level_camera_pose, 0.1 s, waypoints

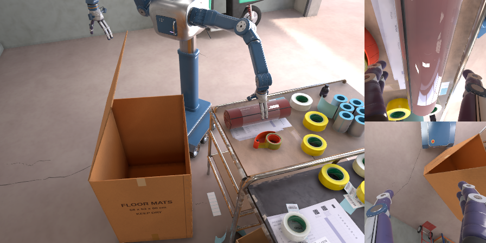R -510 673 1476, 0 100 0, 86 0 -51, 126, tips 0 -75 146, 12 74 147, -12 74 147. L 420 1027 1184, 9 97 21, -25 -18 95, 126, tips 0 84 140, 12 -83 141, -12 -83 141. Camera 1915, -2 69 72, 100 4 0
R372668619500600500586500449126t500500500i500500500m500500500 L605757546509597521475482595126t500500500i500500500m500500500

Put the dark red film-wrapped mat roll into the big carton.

R372669619 L606768547509597522475480595126
